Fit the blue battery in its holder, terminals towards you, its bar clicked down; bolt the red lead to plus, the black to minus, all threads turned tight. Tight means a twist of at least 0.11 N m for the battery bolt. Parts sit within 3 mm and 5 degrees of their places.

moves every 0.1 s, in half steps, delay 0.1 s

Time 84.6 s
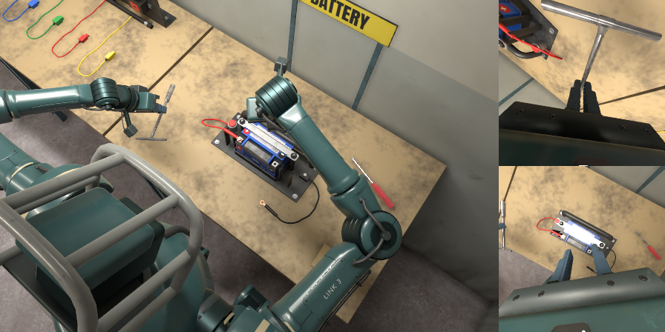C567 R505694366498594533600500506035e547670292 L430735395544585529410542513007e339668351

R454476510478500498500 L550450472472460466500
R448472510474500498500e438444540 L550454472470462466500
R446470512474500498500e430428536 L550458474468462466500
R448468512476500498500e424428532 L552462472466462466500
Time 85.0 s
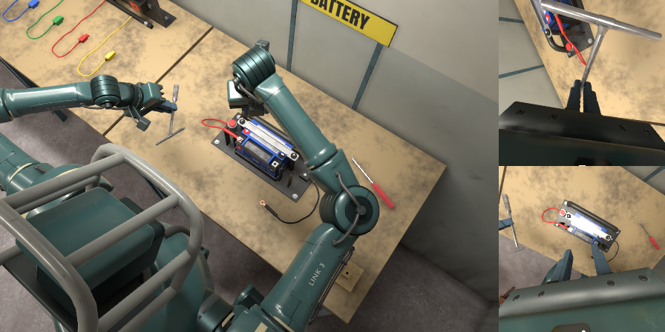C567 R494689368499599516600500506035e534659301 L441725389556579526425561476007e340670351

R454472512478500498500e424442526 L552468472464464466500
R462476510482502500500e430456520 L550470472462466466500
R472484506486502500500e446472512 L550474472460468468500
R482490502492500500500e464482510 L550476472458470468500
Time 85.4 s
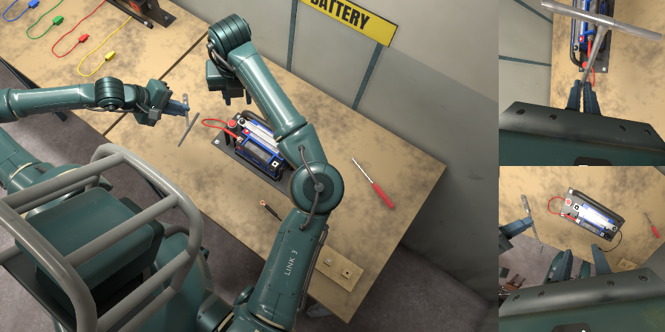C567 R485683370500600501600500505035e519649306 L452719383568570521451565441007e342672354

R492496502 L550480472458470470500
R498498500500500500500 L550484472456472470500
L550488472454474470500
L550492474452476472500
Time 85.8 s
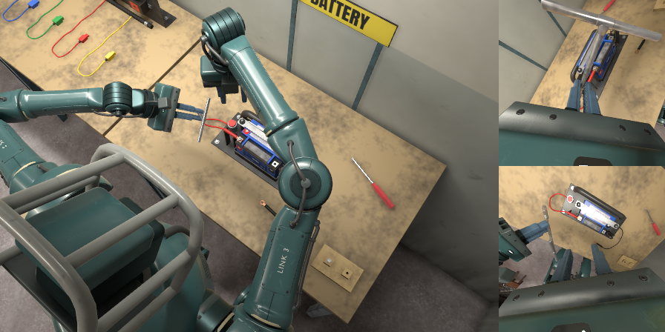C567 R484683370500600500600500505035e517648306 L463715377579559514479548415007e345677358

L550492472450478474500
L550494474450480474500e524526520
L552496476454482476500
L554496478460486480500
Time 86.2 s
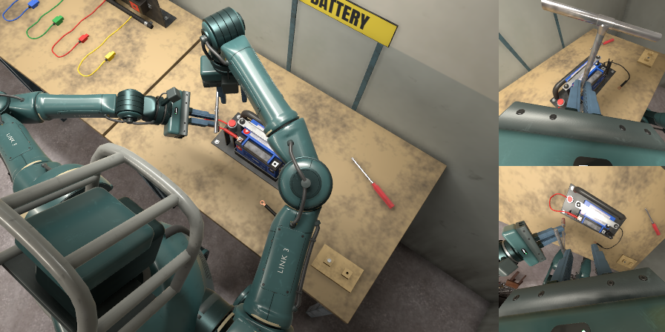C567 R484683370500600500600500505035e517648306 L474714372588547507499516401007e350683362

L550498484470490486500
L546498492482492490500
R500500500 L536500498492496496500
L522500500
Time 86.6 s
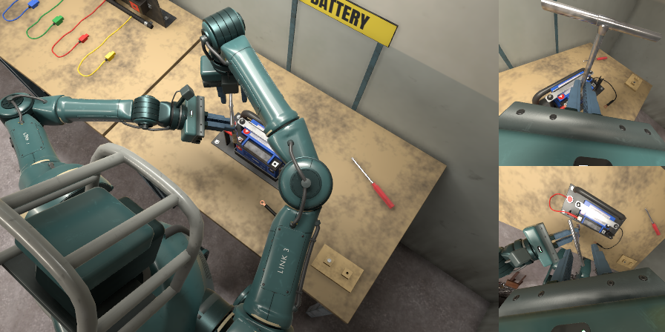C567 R484683370500600500600500505035e517648306 L484714370591542505505500400007e358692366

L510498500
R500500500
hold
hold
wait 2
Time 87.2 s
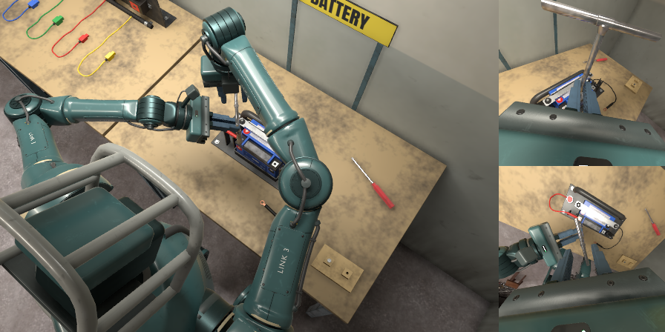C567 R484683370500600500600500505035e517648306 L485714370591542505505500400007e360693367

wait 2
R498506500500500500490
R498516502e500498500
R496526502500498500500e502496498
R496532500500498500494 L500500500
R498534500
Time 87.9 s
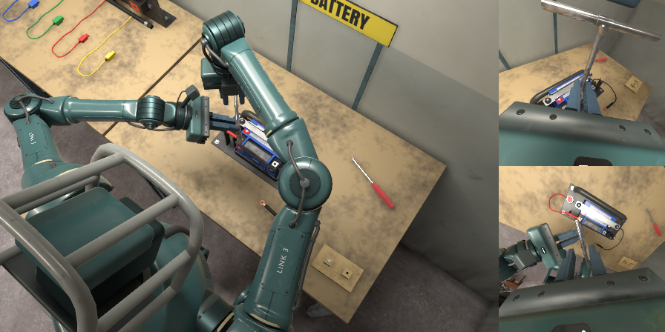C567 R484687371500600500600500506021e518648306 L485714370591542505505500400007e360693367

R500534500
R500526500
R500516500
R500508500
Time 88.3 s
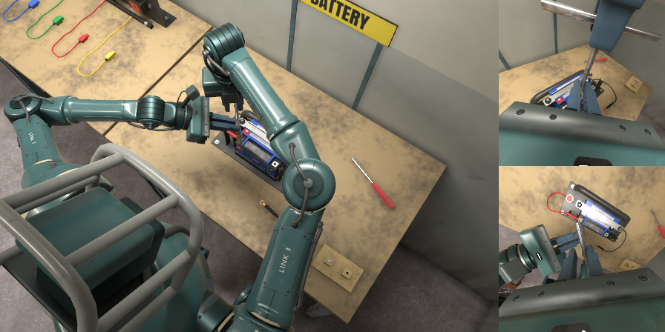C567 R483693371500600500600500506020e520651306 L485714370591542505505500400007e360693367

hold
R500500500
R500500500500500500480
hold
